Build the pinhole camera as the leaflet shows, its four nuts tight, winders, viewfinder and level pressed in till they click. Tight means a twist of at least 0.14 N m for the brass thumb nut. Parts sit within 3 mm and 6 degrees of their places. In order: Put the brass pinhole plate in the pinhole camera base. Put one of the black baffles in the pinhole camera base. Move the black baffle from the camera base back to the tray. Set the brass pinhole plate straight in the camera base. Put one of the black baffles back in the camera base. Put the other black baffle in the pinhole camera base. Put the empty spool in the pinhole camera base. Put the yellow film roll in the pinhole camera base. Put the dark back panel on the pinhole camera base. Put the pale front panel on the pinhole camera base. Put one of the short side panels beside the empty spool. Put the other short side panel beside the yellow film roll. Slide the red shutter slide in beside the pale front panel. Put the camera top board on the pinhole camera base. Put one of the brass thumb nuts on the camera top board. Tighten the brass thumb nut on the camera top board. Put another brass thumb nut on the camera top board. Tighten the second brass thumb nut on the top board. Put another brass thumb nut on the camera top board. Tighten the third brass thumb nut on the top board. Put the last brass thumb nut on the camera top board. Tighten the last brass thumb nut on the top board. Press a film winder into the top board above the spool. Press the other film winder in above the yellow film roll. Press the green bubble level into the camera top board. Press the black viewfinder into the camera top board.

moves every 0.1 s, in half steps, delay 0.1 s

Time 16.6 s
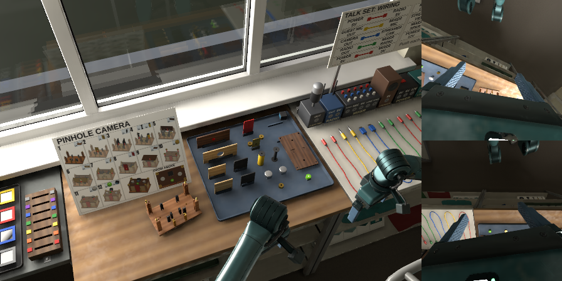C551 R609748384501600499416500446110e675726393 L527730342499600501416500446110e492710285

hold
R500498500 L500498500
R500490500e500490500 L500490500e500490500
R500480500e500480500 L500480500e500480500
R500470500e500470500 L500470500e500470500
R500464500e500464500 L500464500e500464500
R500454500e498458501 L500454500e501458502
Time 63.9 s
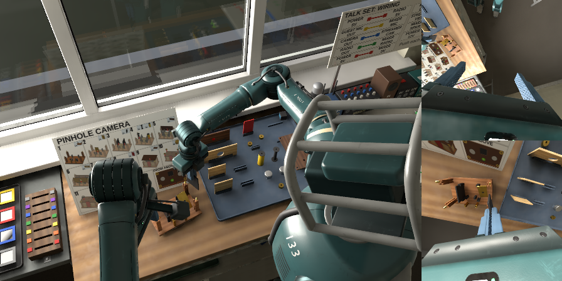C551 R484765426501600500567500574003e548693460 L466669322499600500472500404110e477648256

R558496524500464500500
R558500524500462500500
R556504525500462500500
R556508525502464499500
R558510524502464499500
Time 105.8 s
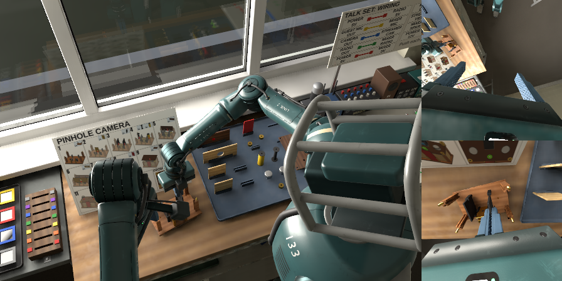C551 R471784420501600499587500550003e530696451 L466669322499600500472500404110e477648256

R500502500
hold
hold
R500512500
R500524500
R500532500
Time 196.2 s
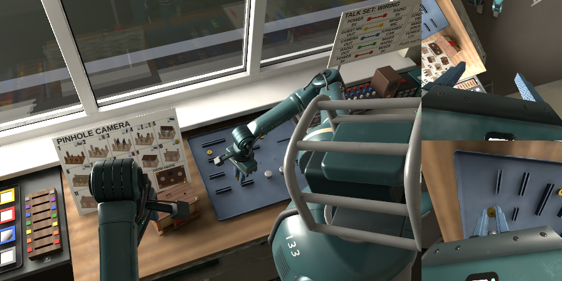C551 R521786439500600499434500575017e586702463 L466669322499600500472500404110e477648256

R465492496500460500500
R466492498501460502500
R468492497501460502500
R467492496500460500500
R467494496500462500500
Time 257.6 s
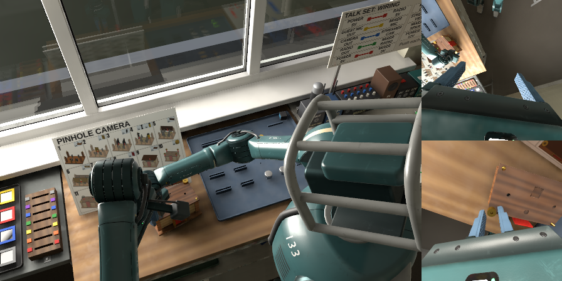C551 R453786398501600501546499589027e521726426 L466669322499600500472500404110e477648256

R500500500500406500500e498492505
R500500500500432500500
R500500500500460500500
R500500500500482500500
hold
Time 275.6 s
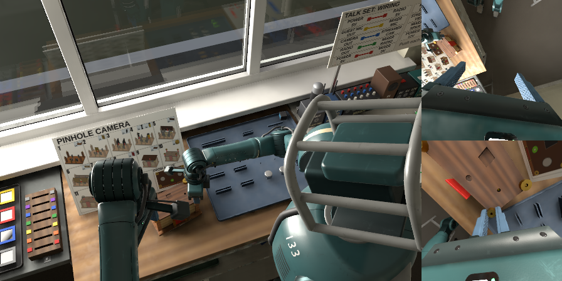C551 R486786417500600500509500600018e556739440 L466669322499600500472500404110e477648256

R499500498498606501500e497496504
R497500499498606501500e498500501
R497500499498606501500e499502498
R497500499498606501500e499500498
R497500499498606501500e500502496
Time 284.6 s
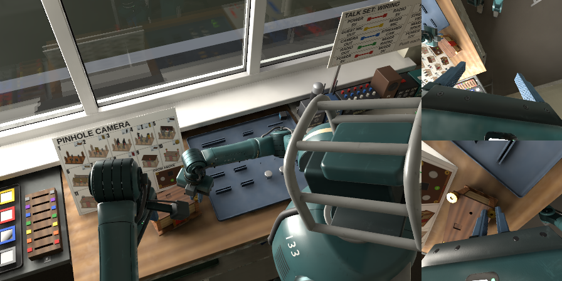C551 R485786417501600501584500446018e556741438 L466669322499600500472500404110e477648256

R499498498498602501500
R497498499499596503500e505536454
R495496498499586503500e499560403
R497498499499566503500e495562381
R502500499500534500500
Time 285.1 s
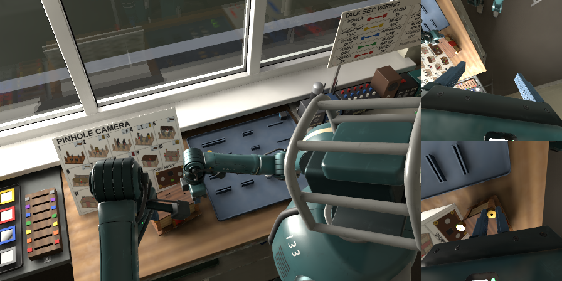C551 R485786417500600500518500402018e556753418 L466669322499600500472500404110e477648256

hold
hold
R498498501500500500500
hold
R500498500500494500515
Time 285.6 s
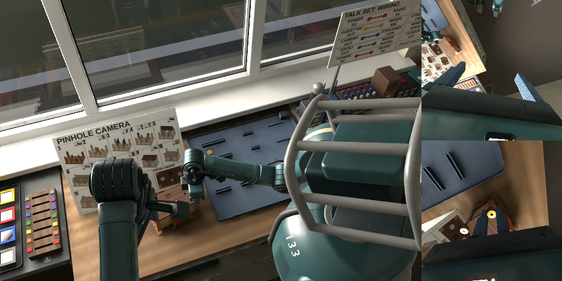C551 R485786417500600500513500401018e556754416 L466669322499600500472500404110e477648256

R500498500500482500509
R500500500500456500500e503484539
R499500498502422499500e503464576
R500500500502400499500e501446597
R500500500500392500500e498438589
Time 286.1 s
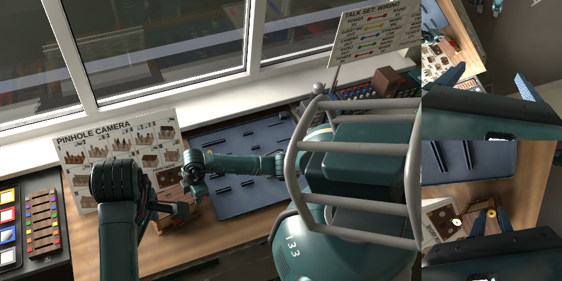C551 R485786417501600501553501415027e556750424 L466669322499600500472500404110e477648256

R502500499499390498500e495444571
R502500499499392498500
R502502499500392500500
R500500500500390500500
R500500500500390500500
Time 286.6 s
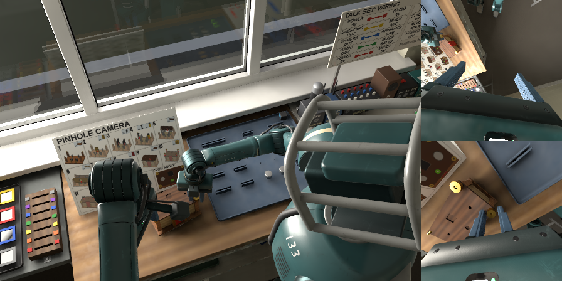C551 R485786417500600501600500509027e555736442 L466669322499600500472500404110e477648256

R500500500500390500500
R500500500500390500500
R500498500500392500500
R501500502502392499500
R500500500502390499500
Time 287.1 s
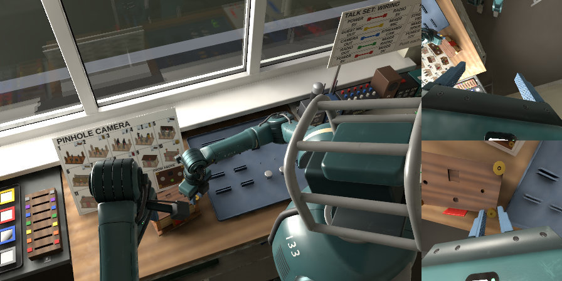C551 R485786417500600500554499584027e554730447 L466669322499600500472500404110e477648256

R500500500500390500500
R501500502500392500500
R500500500500392500500
R500498500502390499500
R500500500502392499500
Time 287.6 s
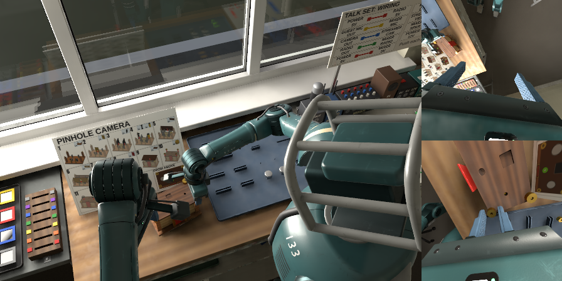C551 R486786417500600500457500590027e552724450 L466669322499600500472500404110e477648256

R498500501500392500500
R499500503499390498500
R501500502502390499500
R500500500502390499500
R499498498500392500500
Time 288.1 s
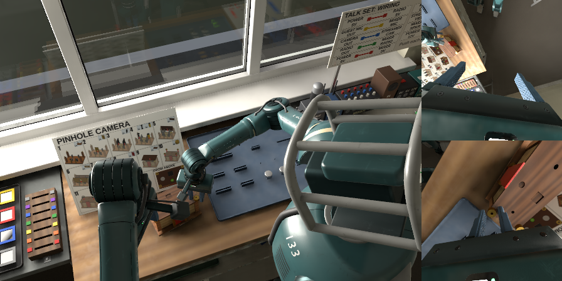C551 R485786417500600501400500501027e549718453 L466669322499600500472500404110e477648256

R500500500500392500500
R500500500502392499500
R500500500502390499500
R498500501499390498500
R498500501499390498500
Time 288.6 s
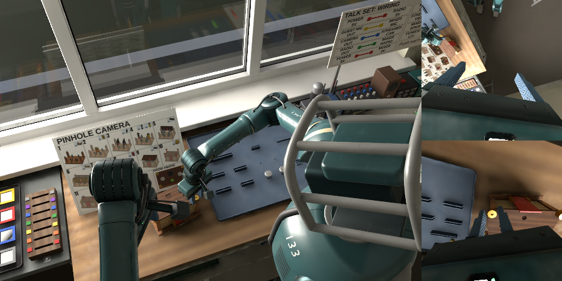C551 R485786417500600500437500422027e548715454 L466669322499600500472500404110e477648256

R500500500502392499500
R500500500503406501500
R500500500500438500500
R500498500500468500500
R500500500500488500500
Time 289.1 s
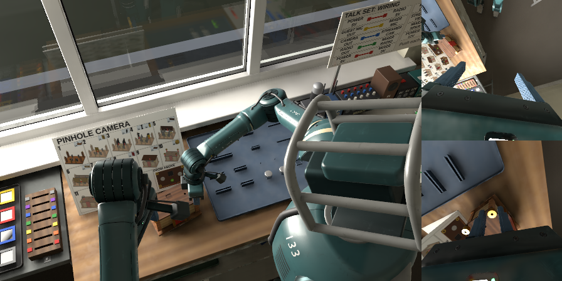C551 R485786417500600500512500401027e547712455 L466669322499600500472500404110e477648256

hold
hold
R500500500500500500473
hold
hold
hold
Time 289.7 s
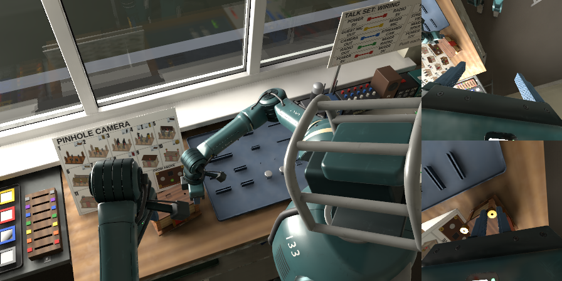C551 R485786417500600500514500401019e547712455 L466669322499600500472500404110e477648256

hold
hold
R500500500500520500500
R500500500500562500500
R501500502500594500500
R501500502500604500500
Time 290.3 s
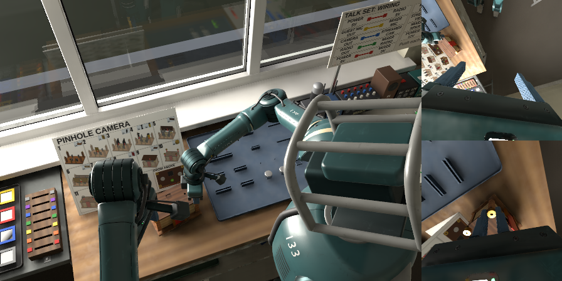C551 R485786417500600500494500400018e547713454 L466669322499600500472500404110e477648256

R501500502498606501500
R501500502498606501500
R501500502498606501500
R501500502500606500500
R501500502500606500500
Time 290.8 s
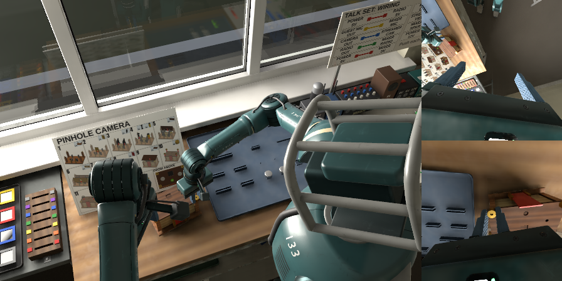C551 R485786417500600500410501457018e549717453 L466669322499600500472500404110e477648256

R501500502500606500500
R503500501500606500500
R503500501498606501500
R502500499498606501500
R502500499500606500500
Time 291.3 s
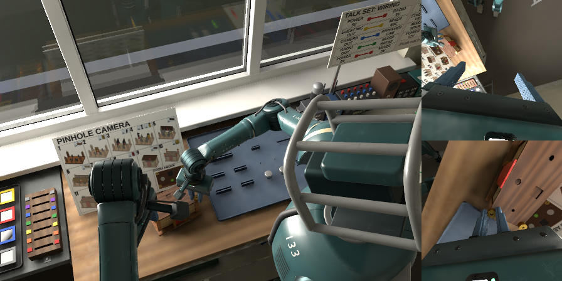C551 R485786417501600500410500543018e550720452 L466669322499600500472500404110e477648256

R502500499500604500500
R502500499500604500500
R502500499500606500500
R502500499498606501500
R502500499498606501500e511526486
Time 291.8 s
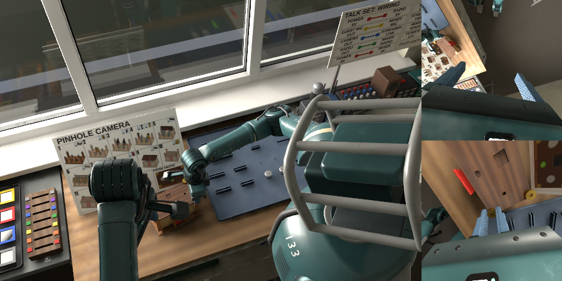C551 R485786417501600501485500599018e552725450 L466669322499600500472500404110e477648256

R502500499500604500500
R501500497500604500500
R501498497498606501500
R501498497498606501500
R501498497498606501500
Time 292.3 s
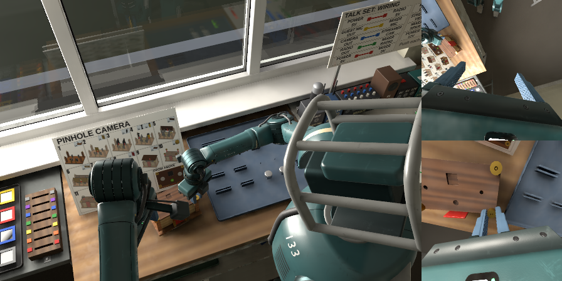C551 R485786417500600501573499568018e554731446 L466669322499600500472500404110e477648256

R501498497498606501500
R501498497498606501500
R499498498498606501500
R499498498498606501500
R499498498498606501500
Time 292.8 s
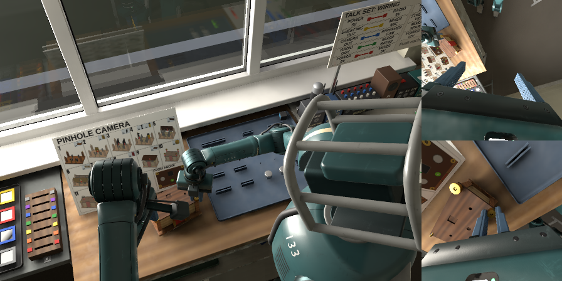C551 R485786417501600501594500467018e556739439 L466669322499600500472500404110e477648256

R499498498498606501500
R499498498498600501500
R497498499499590503500e503544441
R496496500499580503500e500570387
R497498499501554502500e496558392
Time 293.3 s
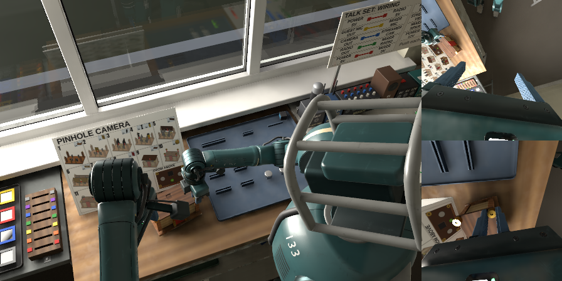C551 R485786417501600500539500408018e557746431 L466669322499600500472500404110e477648256

R501500497500526500500
hold
hold
hold
R498498501500496500515
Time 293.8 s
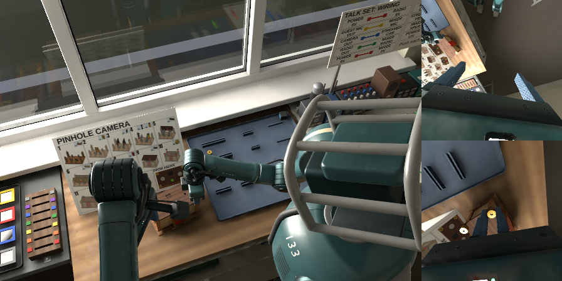C551 R485786417501600500515500401018e556754417 L466669322499600500472500404110e477648256

R498498501500486500509
R500500500500470500500e502488528
R500500500500442500500e506474555
R500500500500416500500e504460575
R502500499500406500500e499448582
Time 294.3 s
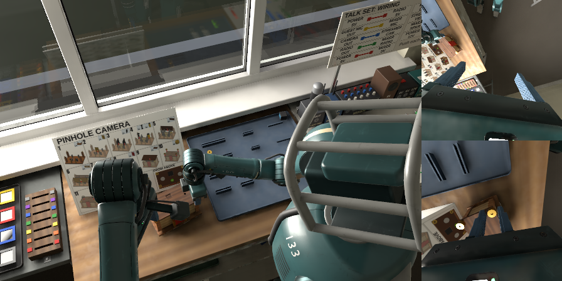C551 R485786417500600501545500411027e557749427 L466669322499600500472500404110e477648256

R502500499500404500500e495448571
R500500500500404500500e493450561
R502500499500404500500
R503500501500406500500
R500500500499406498500
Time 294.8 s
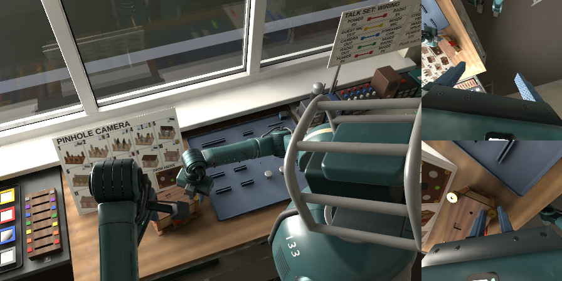C551 R485786417500600501596500471027e556738440 L466669322499600500472500404110e477649256

R500500500500404500500
R500500500500404500500
R500500500502404499500
R500498500500408500500
R501500502500434500500
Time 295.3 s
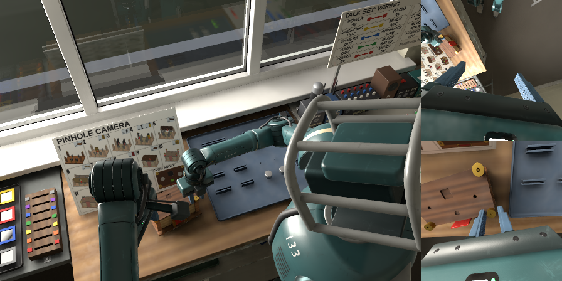C551 R485786417501600501583499556027e554732445 L466669322499600500472500404110e477648256

R500500500500460500500
R500500500500482500500
hold
hold
R500500500500500500473
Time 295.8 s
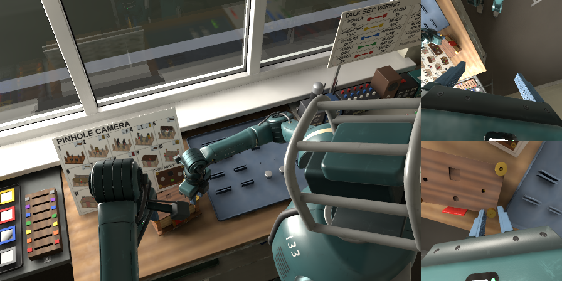C551 R486786417500600500559499581027e553730447 L466669322499600500472500404110e477648256

hold
hold
hold
R500500500500506500500
R500500500500530500500
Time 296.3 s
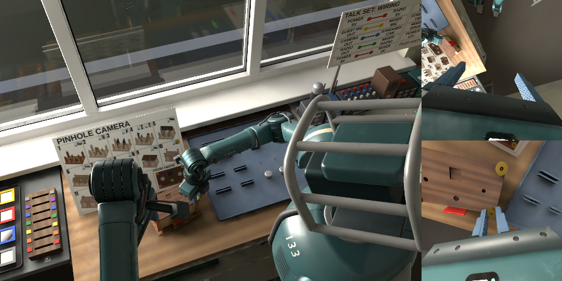C551 R485786417500600500559500581018e553730447 L466669322499600500472500404110e477648256

R500500500500552500500
R500500500500552500500
R500500500500542500500
R500500500500536500500
R500500500500536500500
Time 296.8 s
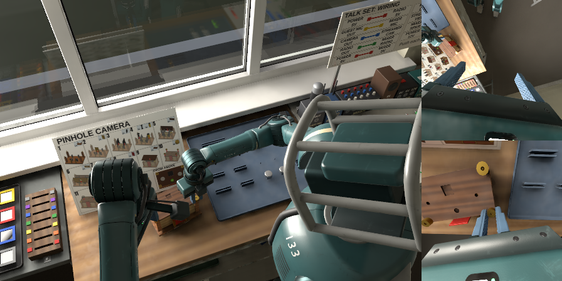C551 R485786417500600501585499552018e554732446 L466669322499600500472500404110e477648256

R500500500500536500500
R500500500500534500500
R500500500500534500500
R500500500498534501500
R500500500498526501500
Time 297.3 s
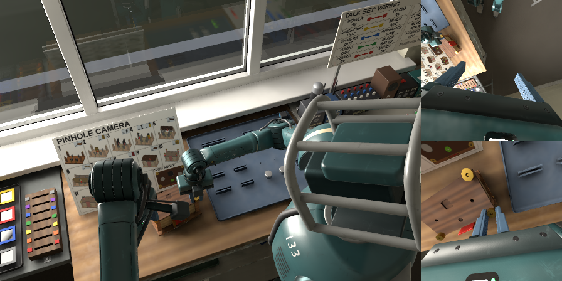C551 R485786417501600501597499522018e554734444 L466669322499600500472500404110e477648256

R500500500500516500500
R500500500500510500500
R500500500500510500500
R500500500500512500500
R500500500500514500500
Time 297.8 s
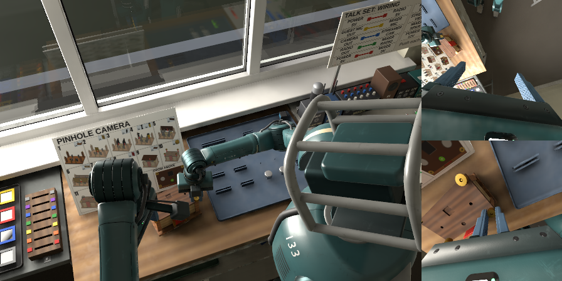C551 R485786417501600500600499508017e555735443 L466669322499600500472500404110e477648256

R500500500500520500500
R500500500500530500500
R500500500500534500500
R500500500500534500500
R500500500500526500500
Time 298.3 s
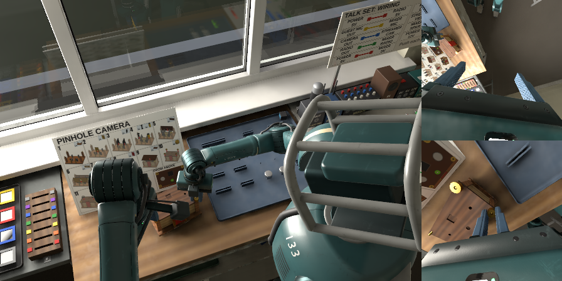C551 R485786417501600500599499485017e555737442 L466669322499600500472500404110e477648256

R500500500500518500500
R500500500500514500500
R500500500500498500500
R500500500500494500500
hold
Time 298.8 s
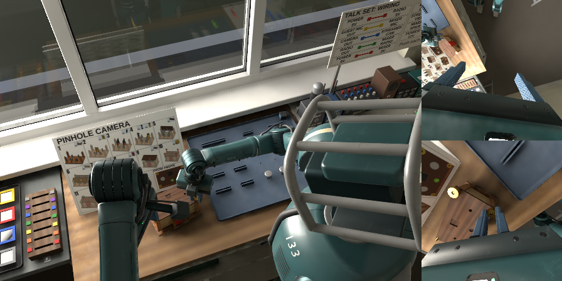C551 R485786417501600501597499476017e555737441 L466669322499600500472500404110e477648256

hold
hold
R500500500500500500514
R500500500500500500510
hold
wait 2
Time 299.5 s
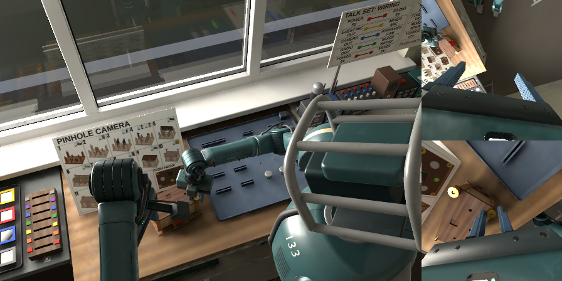C551 R485786417501600501597499476027e555737441 L466669322499600500472500404110e477648256

hold
R503484505500498500500
R509470514500494500504
R521476541500484500500
R534492568500474500500
R541504587500466500500
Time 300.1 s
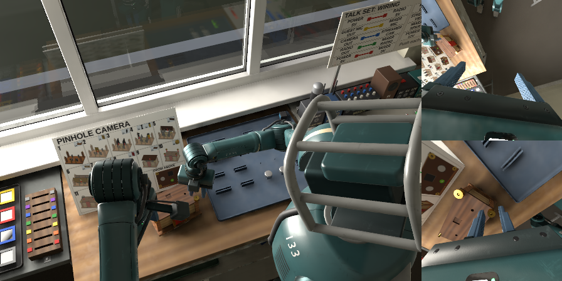C551 R489782423501600501599499484031e560733447 L466669322499600500472500404110e477648256

R540510596500464500500
R534514597500464500500
R527514600500462500500
R518518600500462500500
R509520600500464500500
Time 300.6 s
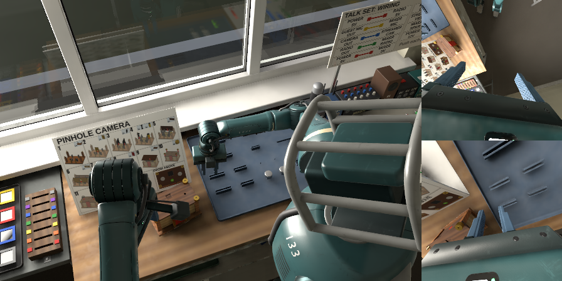C551 R497784446500600500599500514031e571724455 L466669322499600500472500404110e477648256

R499524602501464502500
R493528603503464501500
R489536595502464499500
R484542585502468499500
R488542559500478500500
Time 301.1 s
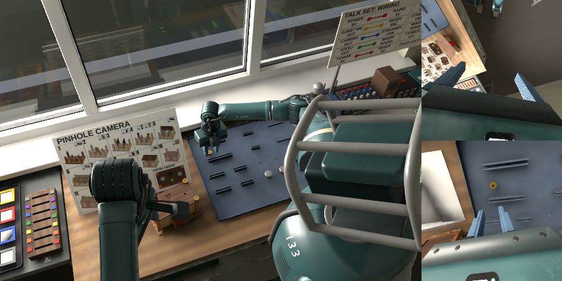C551 R497791473500600500589500546031e568721456 L466669322499600500472500404110e477648256

R493536532500488500500
R497520512503494501500
R497508504
hold
hold
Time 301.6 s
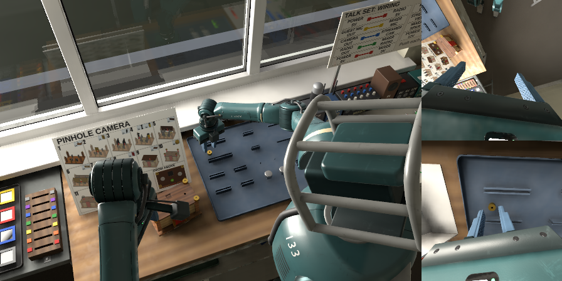C551 R496799481500600500583500556031e562723454 L466669322499600500472500404110e477648256

R500516500
R502530499
R502536499
R500532500
R500520500
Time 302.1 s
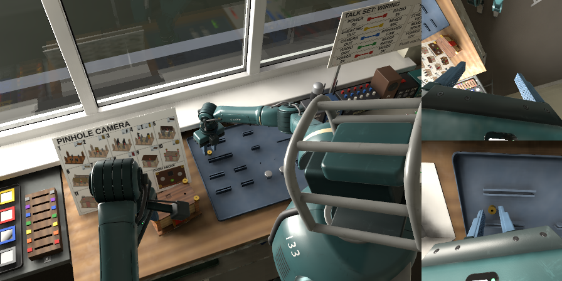C551 R496804481500600500583500556031e561725452 L466669322499600500472500404110e477648256

hold
hold
R500498500500500500469
hold
R500500500
